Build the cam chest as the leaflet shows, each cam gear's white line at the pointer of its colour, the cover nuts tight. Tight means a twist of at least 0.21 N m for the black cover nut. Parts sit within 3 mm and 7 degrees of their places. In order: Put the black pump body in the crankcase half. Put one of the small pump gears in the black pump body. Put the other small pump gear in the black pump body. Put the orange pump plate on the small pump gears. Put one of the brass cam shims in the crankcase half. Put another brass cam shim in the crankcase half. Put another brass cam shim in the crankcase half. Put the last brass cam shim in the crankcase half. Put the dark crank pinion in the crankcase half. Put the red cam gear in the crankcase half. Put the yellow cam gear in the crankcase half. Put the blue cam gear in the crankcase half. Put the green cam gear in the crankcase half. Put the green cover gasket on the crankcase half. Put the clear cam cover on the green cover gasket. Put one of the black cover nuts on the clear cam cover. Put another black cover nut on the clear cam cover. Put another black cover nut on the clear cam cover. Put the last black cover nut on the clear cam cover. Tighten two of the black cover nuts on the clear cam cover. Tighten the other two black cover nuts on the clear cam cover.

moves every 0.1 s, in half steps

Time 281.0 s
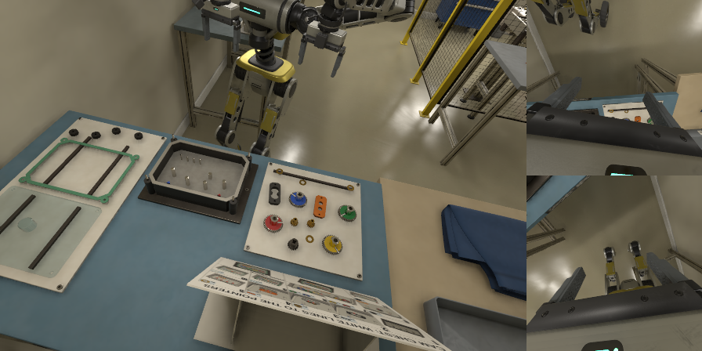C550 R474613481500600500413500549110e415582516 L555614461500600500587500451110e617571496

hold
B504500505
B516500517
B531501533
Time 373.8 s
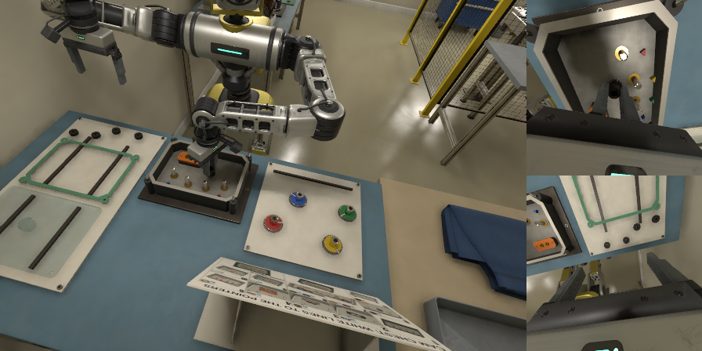C550 R399615419495600501402495520110e358590467 L476662380499600499444499417020e548603380

L501538502
L501538502504500499500
hold
hold
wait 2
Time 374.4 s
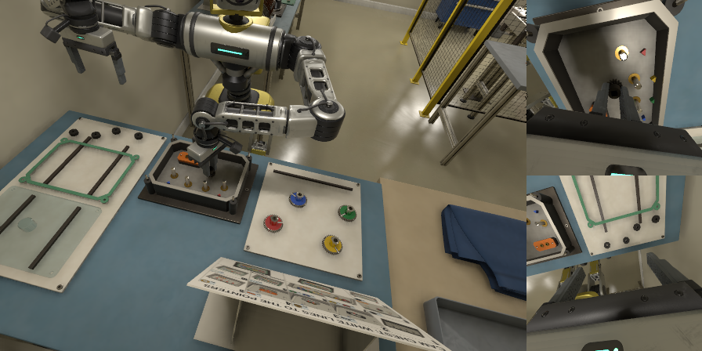C550 R399615418495600501402495520110e358590467 L476662380499600500444500417020e548604380

L501542502501494497500
L501546504501490497500
L501556504
L501568504
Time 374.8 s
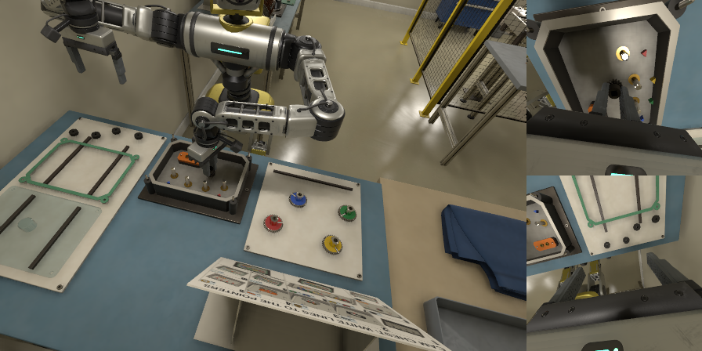C550 R399614419495600501402495520110e358590467 L476662380500600500447499415020e548604380

L501580504
L498504494502500499500
hold
hold
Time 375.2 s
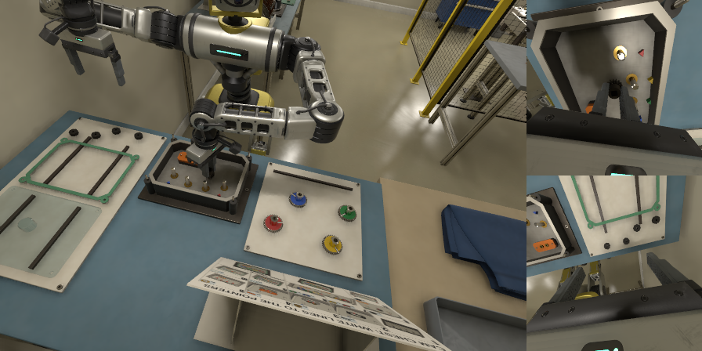C550 R398615418495600501402495520110e358590467 L476662379500600500447500415020e548604380

hold
hold
L500498500
L500496500
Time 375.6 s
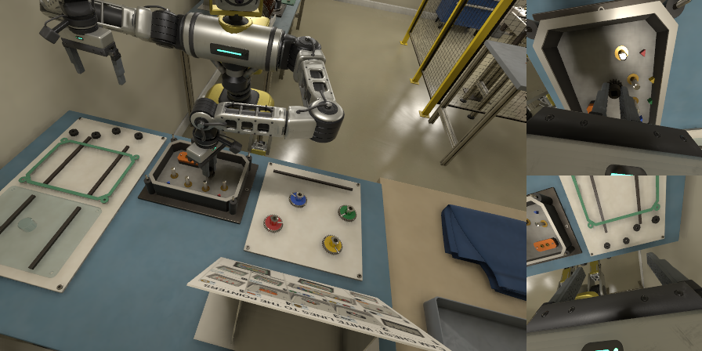C550 R399615418495600501402495520110e358590467 L476662379500600500447500415020e548604380

L500494500
hold
hold
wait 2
L501502504499504498500
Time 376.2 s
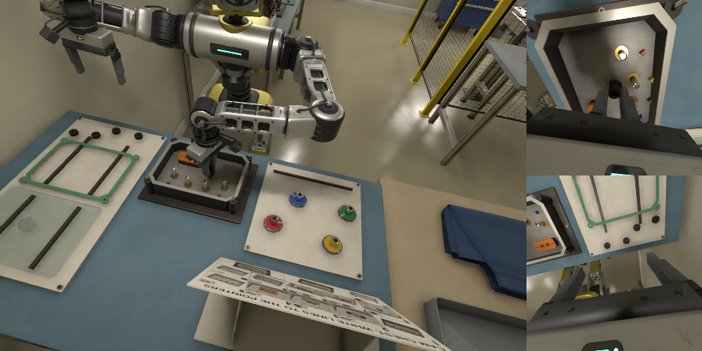C550 R399615418495600501402495520110e358590467 L476661379500600500448500415020e548603380

L500504506499508498500
hold
hold
hold
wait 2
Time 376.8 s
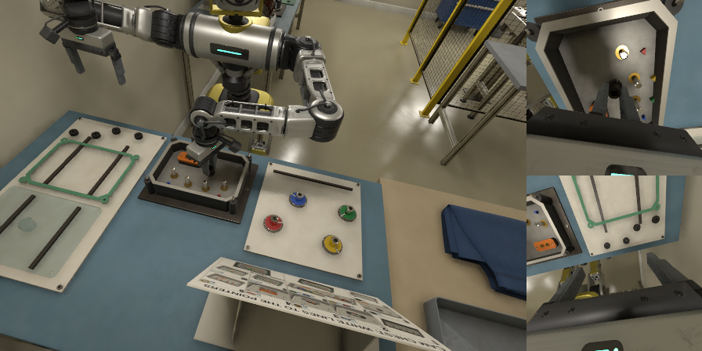C550 R399615418495600501402495520110e358590467 L476661380501600500445500417020e548603380

L501504502500502500500
L501506502
L500508500
L500508500
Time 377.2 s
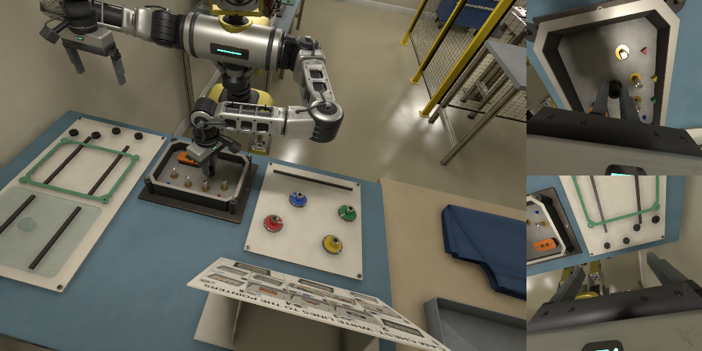C550 R399615418495600501402495520110e358590467 L476663380500600500444500417020e548604380

hold
hold
hold
L502512499
L502522499
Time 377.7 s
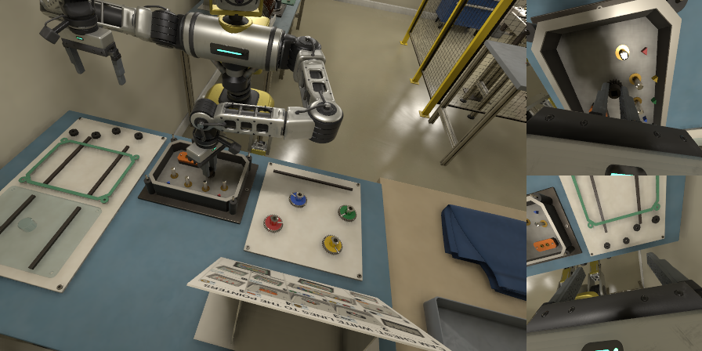C550 R399615418495600501402495520110e358590467 L476664380500600500444500417020e548605380

L502526499
L502522499
L502514499
hold
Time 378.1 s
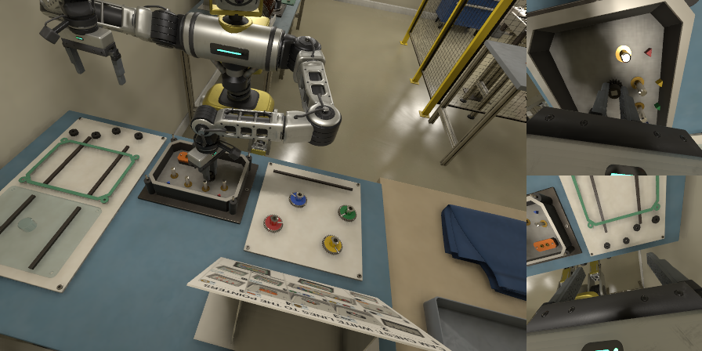C550 R399615418495600501402495520110e358590467 L476668380500600500444500417020e548607380

hold
L502504499500500500515
L502504499500500500508
hold
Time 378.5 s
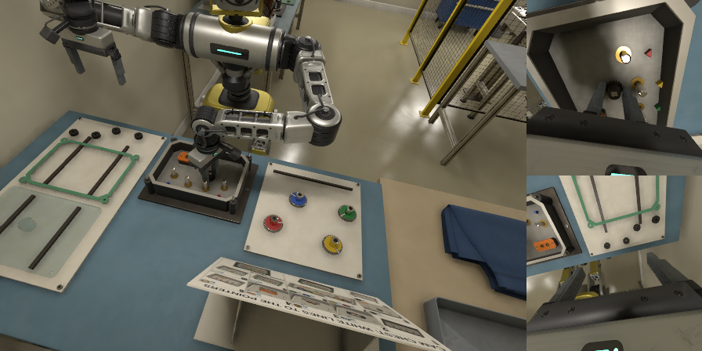C550 R399615418495600501402495520110e358590467 L476668380500600500444500417030e548607380

hold
L500490500
L500474500500500500497
L509454495500498500500
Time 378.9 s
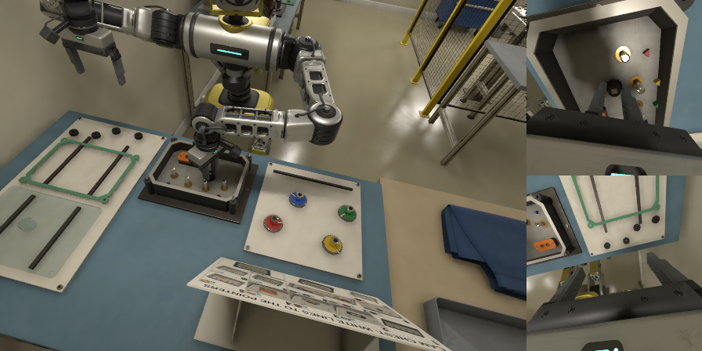C550 R399615418495600501402495520110e358590467 L476666380500600500444500417027e548606380

L522438485500496500500
L546440470500492500500e546464504
L573460451500486500500e571472514
L590480438500482500504
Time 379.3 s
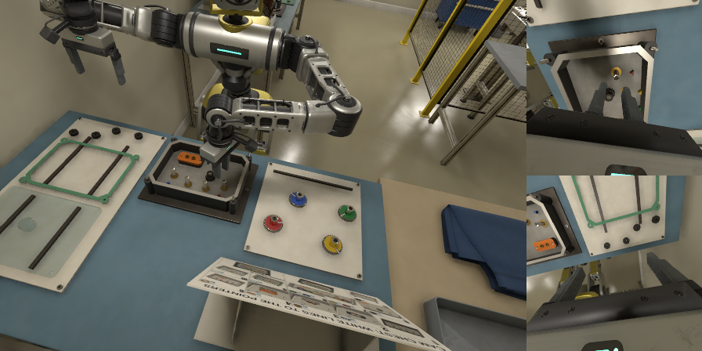C550 R399615418495600501402495520110e358589467 L486654374500600499449500414027e558599381

L597494434500482500500
L597498434500482500504
L598500436499482498500
L596502436499482498500
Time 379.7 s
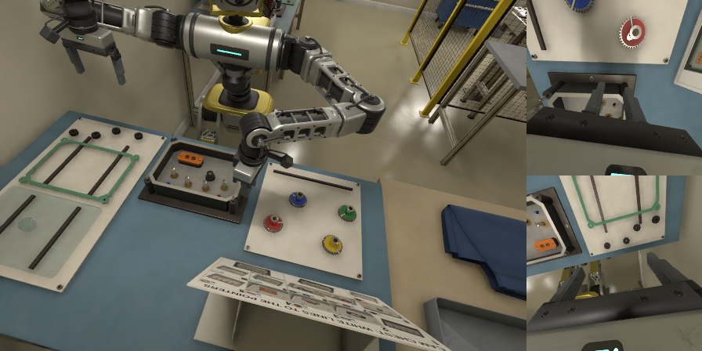C550 R399615418495600501402495520110e358590467 L509653358500600500463500407033e573600387

L593508435500484500500e548496527
L581520444500486500500e535502519
L565536456499488498500
L543544471499492498505
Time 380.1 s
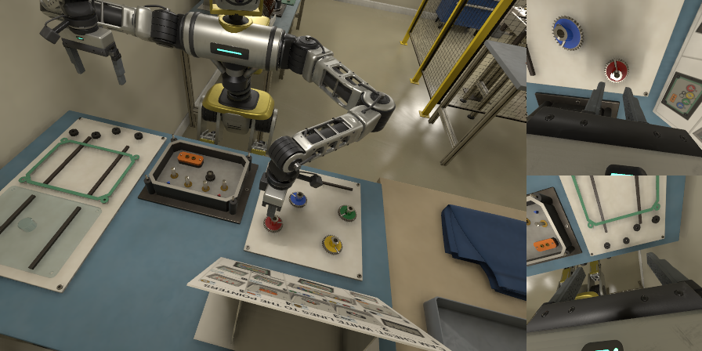C550 R399615418495600501402495520110e358589467 L525659347500600500472500404035e582601391

L520538486
L505526496498498501500
L500514500
L500506500
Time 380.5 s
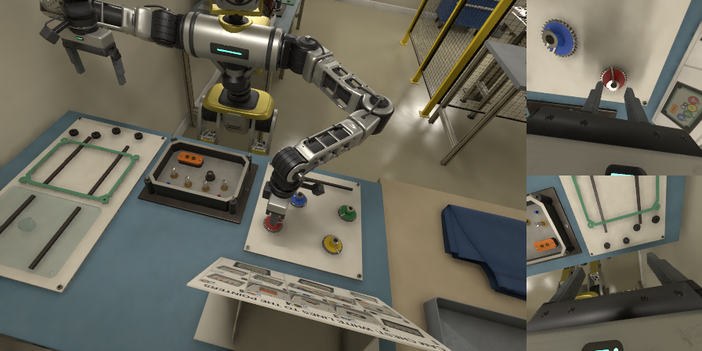C550 R399615418495600501402495520110e358589467 L527664346500600499473499404038e582604392

hold
L500500500500500500503
L500500500
L500500500500500500494
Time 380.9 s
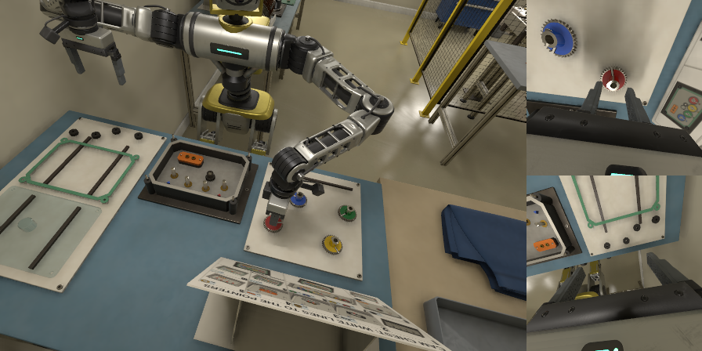C550 R399615418495600501402495520110e358589467 L527664346500600499473499404039e582604392

hold
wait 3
L501510502500502500500
L499522503502506499500
L501526502
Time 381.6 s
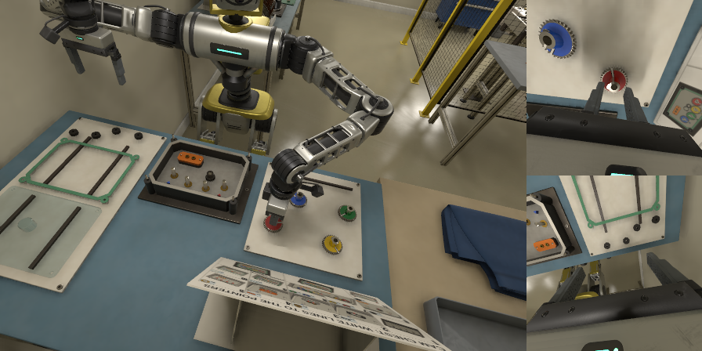C550 R399615418495600501402495520110e358589467 L527666346500600500472500404036e582605392

L500522500
L500516500
hold
L500502500
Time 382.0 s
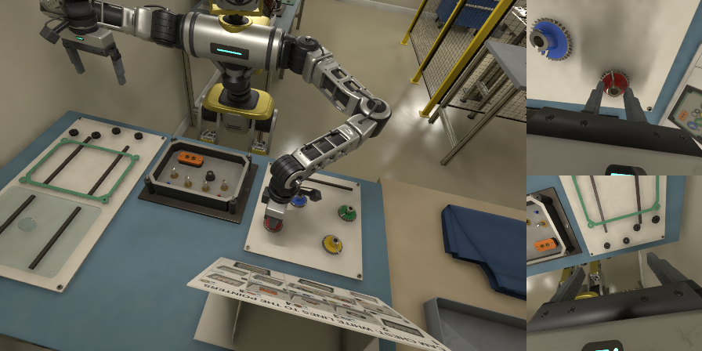C550 R399615418495600501402495520110e358589467 L527670346500600500471500404036e582606392

L500500500500500500479
hold
L500500500
hold
L500500500500500500493
L500500500500500500504
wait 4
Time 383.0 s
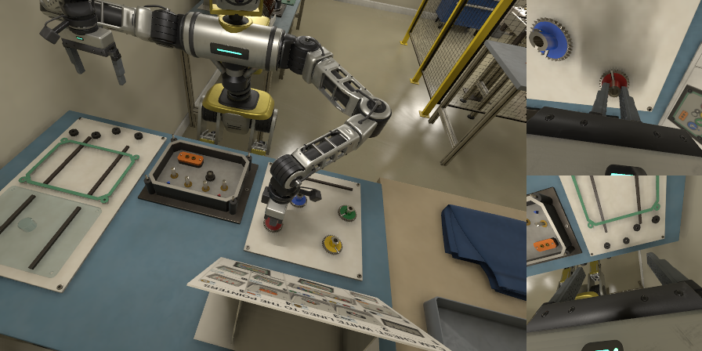C550 R399615418495600501402495520110e358589467 L527670346500600500471500404020e582606392

L500482500
L498460501500502500500
L493432503498508501500
Re500500500 L486414509500520500500e499462498
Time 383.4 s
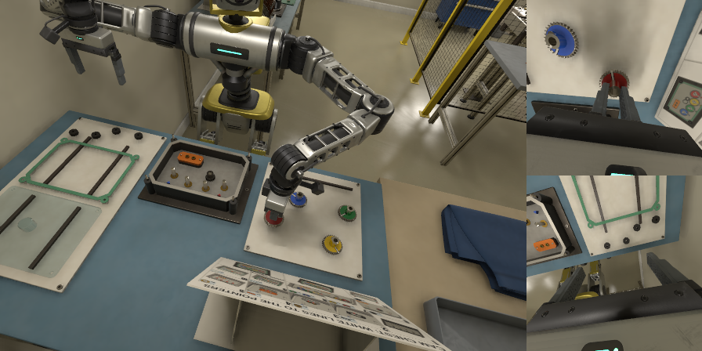C550 R399615418495600501402495520110e358589467 L526660347500600500467500406020e582604392

L469414520500544500500e492458495
L452430531500568500500
L443458536500582500500
L440482540502586499500
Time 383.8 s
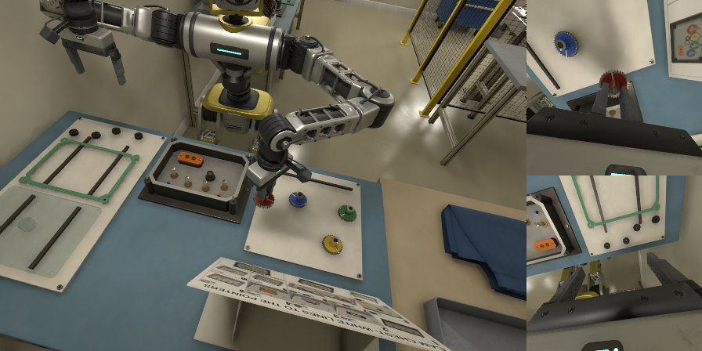C550 R399615418495600501402495520110e358589467 L516647354500600500425500434020e579597390

L440496540502586499500
L440500540500586500500e468496484
L440500540501586502500e467494485
L440498540501588502500
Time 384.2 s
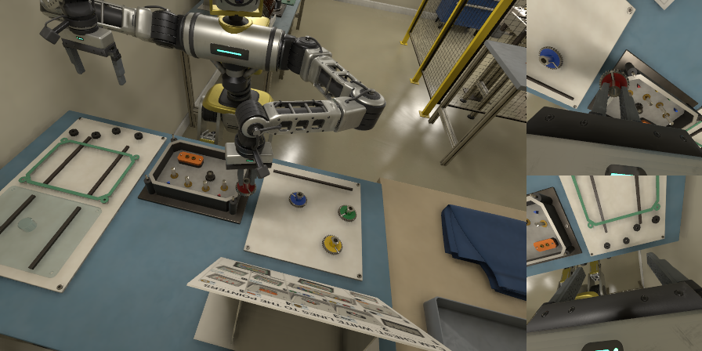C550 R399615418495600501402495520110e358590467 L504647361500600500401500485020e572597386

L440500540500586500500
L441502537500584500500
L447508535500576500500
L456516530501564502500
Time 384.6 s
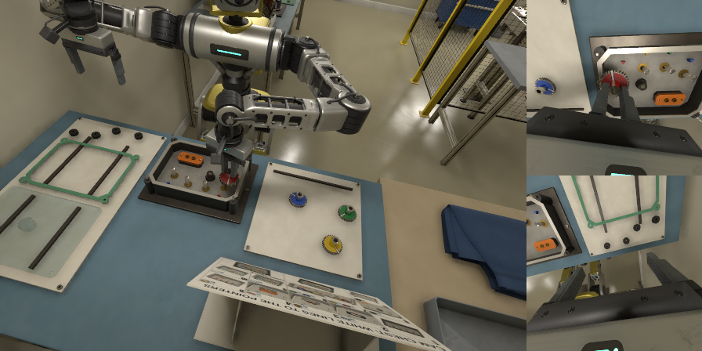C550 R399615418495600501402495520110e358590467 L491649370501600500413501550020e563598383

L471524519501542502500
L486526509500522500500
L495518504500508500500e493502498
L498508501500502500500
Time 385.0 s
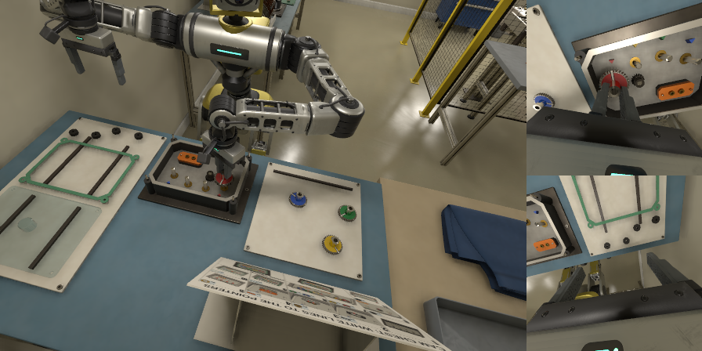C550 R399615418495600501402495520110e358590467 L488653372500600500422500563020e559600382

hold
hold
L500498500500500500500
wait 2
L500508500
L500520500
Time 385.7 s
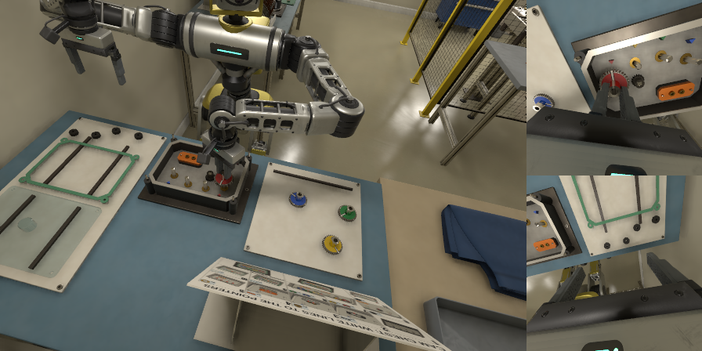C550 R399615418495600501402495520110e358590467 L488654372500600500422500563020e559600382

L501530502
L500534500
L500536500
L500532500
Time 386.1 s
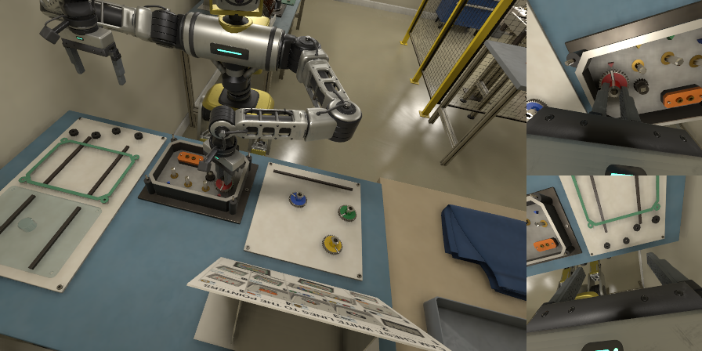C550 R399615418495600501402495520110e358590467 L488662372500600500422500563020e559604382

L500518500
hold
hold
L500502500500500500514
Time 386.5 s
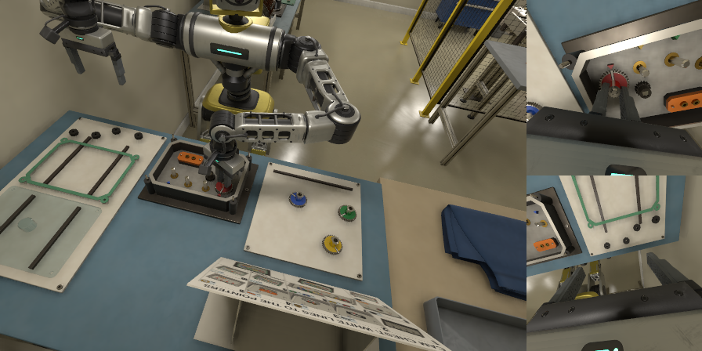C550 R399615418495600501402495520110e358590467 L488664372500600500422500563020e559606382

L500502500500500500508
hold
hold
L502488499
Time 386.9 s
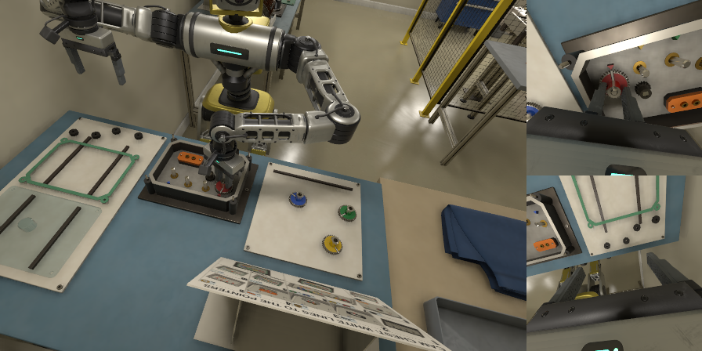C550 R399615418495600501402495520110e358590467 L488664372500600500422500563028e559606382

L504470499
L522454490500494500500
L553450476500486500504
L585462459500478500500e570478523
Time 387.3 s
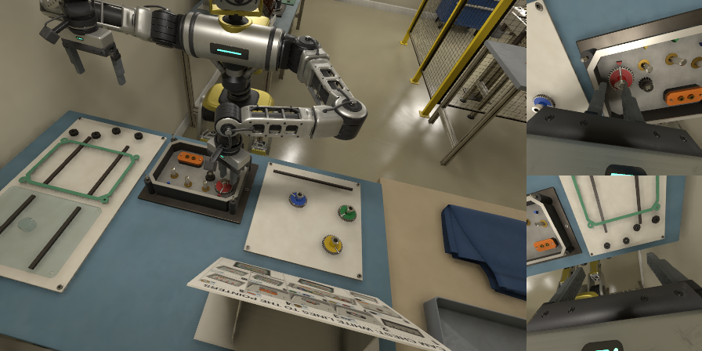C550 R398615418495600501402495520110e358590467 L493656369500600500419500559032e564602383

L607482449500474500500e581488534
L616496444500470500500e581496540
L617502443500470500500e573500541
L617502443500470500500e565500542
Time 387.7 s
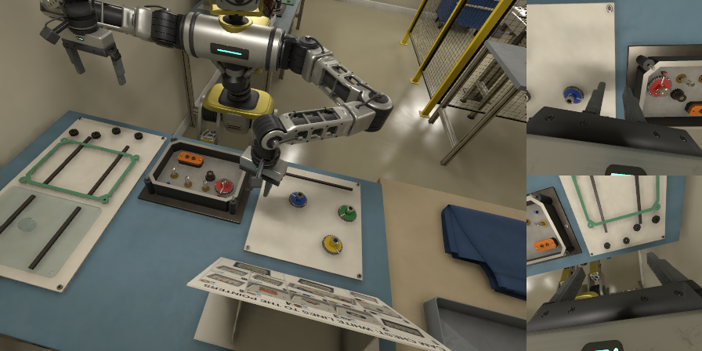C550 R399615418495600501402495520110e358590467 L517654358500600500409500541032e581600391

L619500442500468500500e555502539
L619500442502468499505e543500535
L617500443501470497500e535500530
L616502444499470498500e526500522
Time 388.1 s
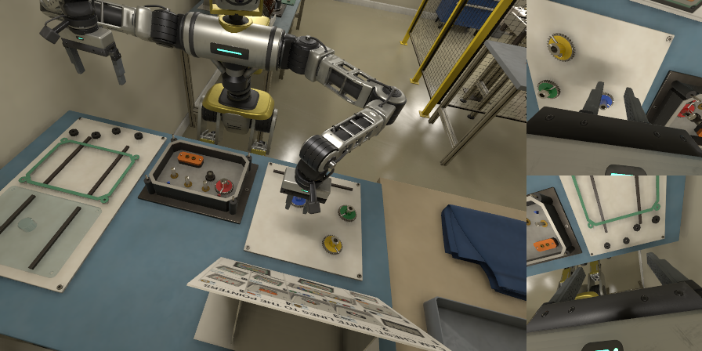C550 R399615418495600501402495520110e358589467 L543654345500600501402500519037e591600399

L616504444499470498500e517502517
L607516449499472498500e510504509
L589534458499476498500e504508505
L562542470498484501500
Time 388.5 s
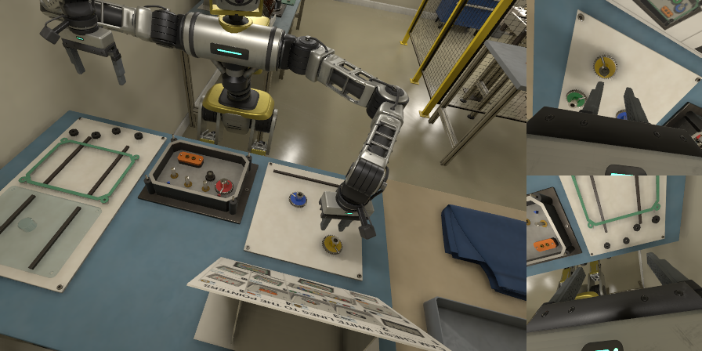C550 R399615418495600501402495520110e358590467 L563656336500600501400500500037e593601401

L530540484498492501503
L509530495
L499518498499500498500
L499508498
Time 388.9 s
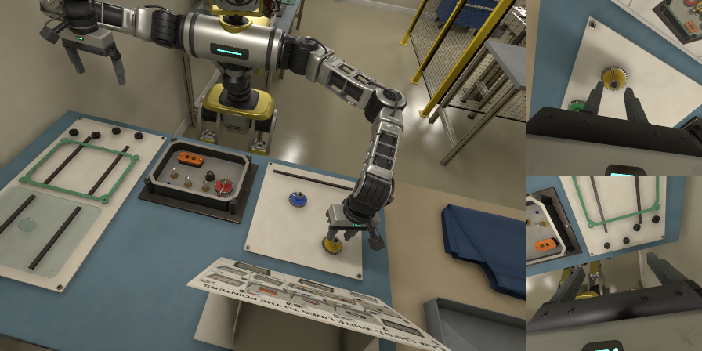C550 R399615418495600501402495520110e358590467 L569664333500600500400500495037e593604401

L500502500500500500503
L500500500500500500495
hold
hold
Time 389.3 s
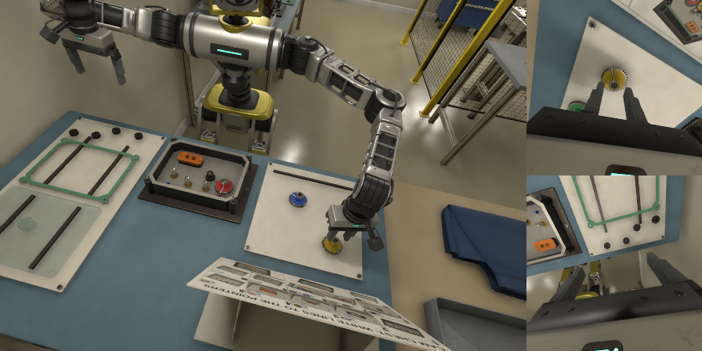C550 R399615418495600501402495520110e358590467 L569664333500600500400500495035e593604400

hold
L500510500
L500520500500498500500
L500524500
L500522500500498500500
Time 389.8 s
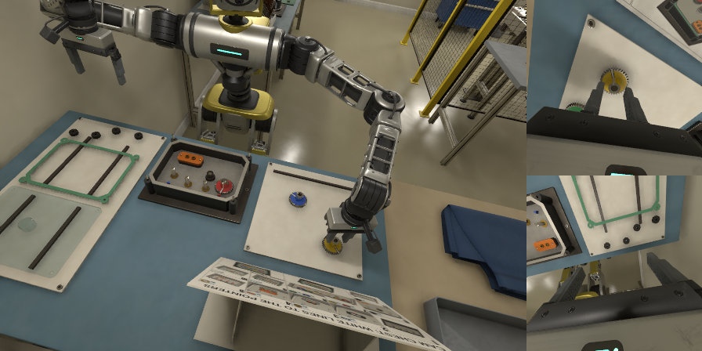C550 R399615418495600501402495520110e358590467 L569667333500600500400500494035e593605400

L500516500
L500508500
hold
hold
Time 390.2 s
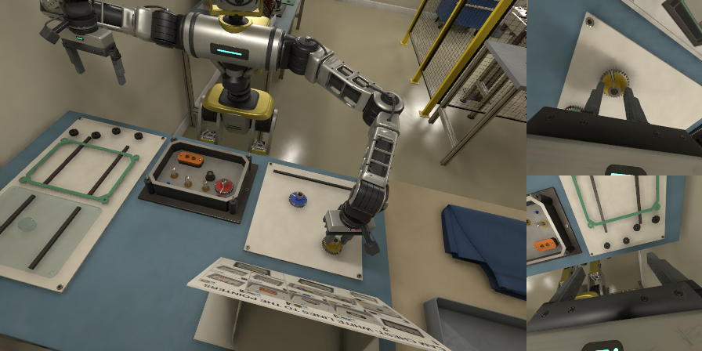C550 R399615418495600501402495520110e358590467 L569670333500600500400500493035e593606400

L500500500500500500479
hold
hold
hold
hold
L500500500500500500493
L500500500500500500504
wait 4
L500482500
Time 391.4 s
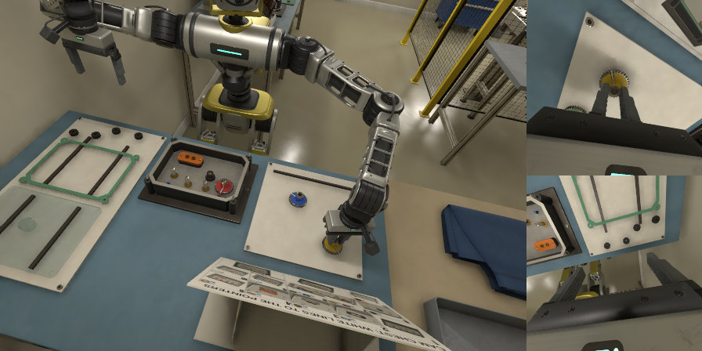C550 R399615418495600501402495520110e358590467 L569670333500600500400500493020e593606400

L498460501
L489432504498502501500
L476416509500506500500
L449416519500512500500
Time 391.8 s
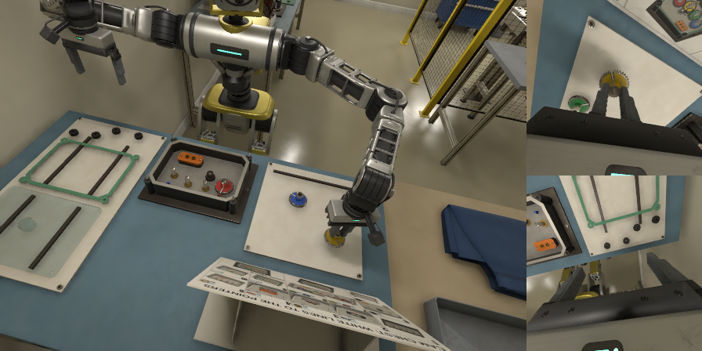C550 R399615418495600501402495520110e358590467 L568660333500600500400500494020e594602401

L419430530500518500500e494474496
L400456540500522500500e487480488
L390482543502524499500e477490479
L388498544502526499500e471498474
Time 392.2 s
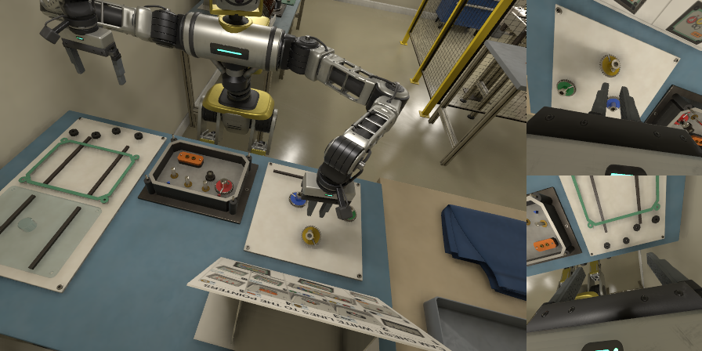C550 R399615418495600501402495520110e358589467 L547647341500600500401501510021e591598398

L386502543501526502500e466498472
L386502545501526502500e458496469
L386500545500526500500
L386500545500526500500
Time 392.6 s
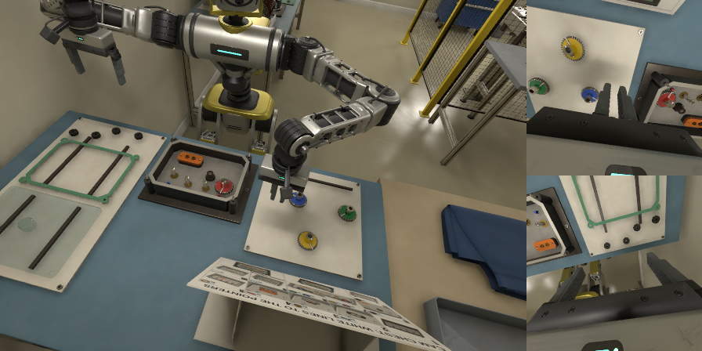C550 R399615418495600501402495520110e358590467 L526647350500600500404500527014e582597392

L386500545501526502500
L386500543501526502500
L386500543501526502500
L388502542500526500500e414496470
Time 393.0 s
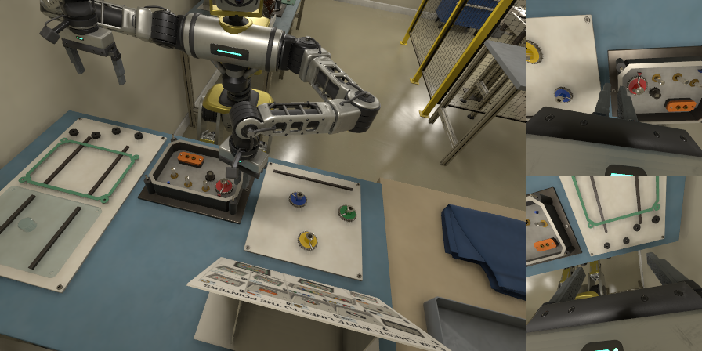C550 R399615418495600501402495520110e358590467 L498647360500600500412500548014e566598384

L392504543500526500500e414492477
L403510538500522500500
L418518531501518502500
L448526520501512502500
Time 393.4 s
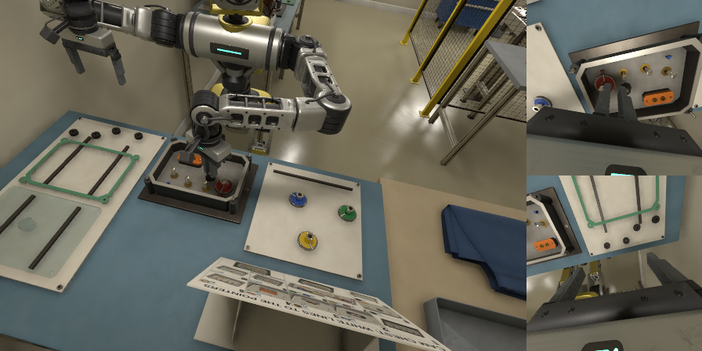C550 R399615418495600501402495520110e358589467 L477649369500600500421500561014e548598380

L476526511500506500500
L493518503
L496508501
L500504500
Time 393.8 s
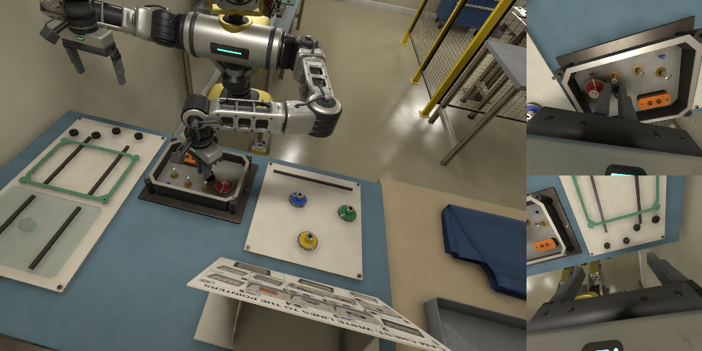C550 R399615418495600501402495520110e358589467 L474653370500600500423501564014e545600380

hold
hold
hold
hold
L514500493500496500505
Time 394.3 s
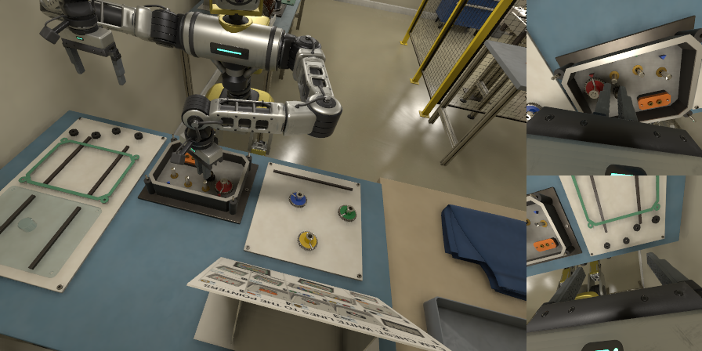C550 R399615418495600501402495520110e358589467 L474653370500600500423500564014e545600380

L534500483500492500500
L559500474500488500500
L577500467500482500500
L593500459500478500500e582496518
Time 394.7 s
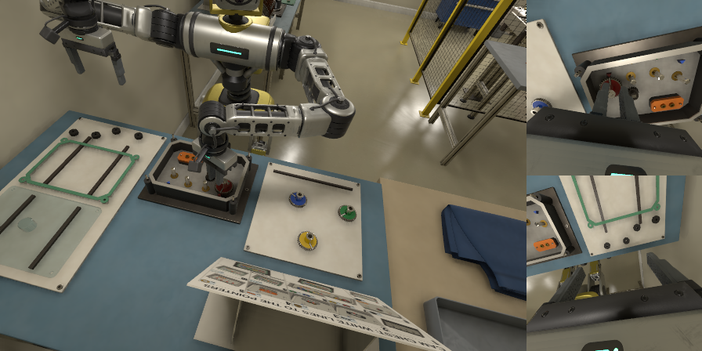C550 R399615418495600501402495520110e358589467 L483653366500600500419500558019e556601381

L602500453500476500506e583496522
L606498452500474500500e578498526
L608500451500474500503e571500529
L608500451500474500500e568500532
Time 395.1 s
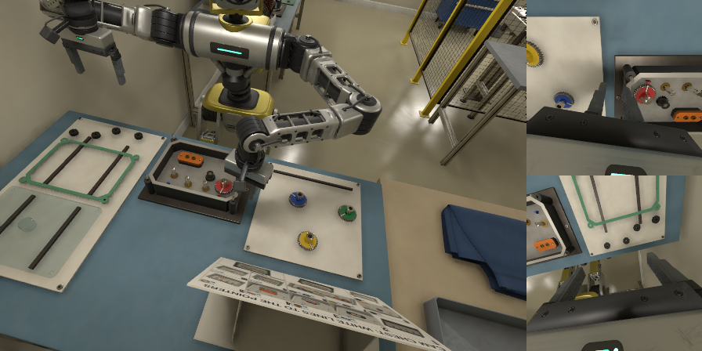C550 R399615418495600501402495520110e358589467 L508653354500600500408500540028e573600386

L608500451500474500503e559500531
L608500451500474500500e549500529
L606502452500474500503e543498529
L604506452499476498500
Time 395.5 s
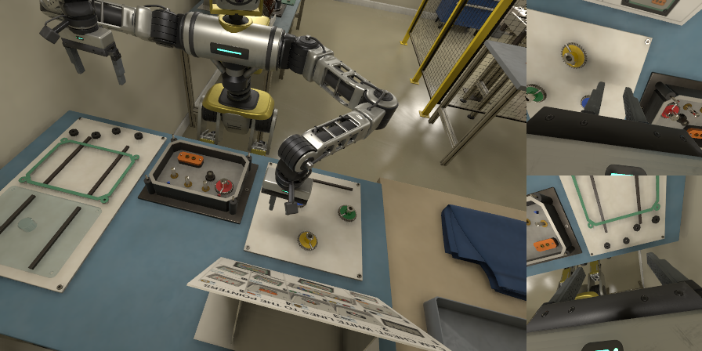C550 R399615418495600501402495520110e358589467 L528653345499600500403499523034e584600393

L598512455499476498500
L580528463500480500500
L560542473500486500500
L534542483499492498500
